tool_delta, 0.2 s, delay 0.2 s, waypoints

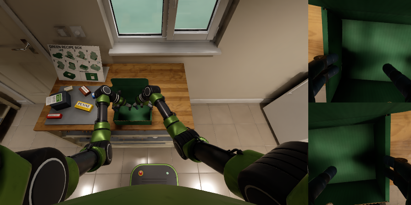R -75 853 447, 3 100 5, 100 -3 -1, 79, tips 0 -49 145, 12 47 147, -12 48 146. L -228 862 444, -1 100 5, 100 1 -1, 75, tips 0 49 145, 12 -44 147, -12 -43 146. Base. Head 0 60. Camera 1772, 0 87 50, 100 0 0

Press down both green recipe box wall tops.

R498500509503500500499t500500500i500500500m500496502 L500498508499501500509t500500500i500492500m500489500 B500500500 E500500
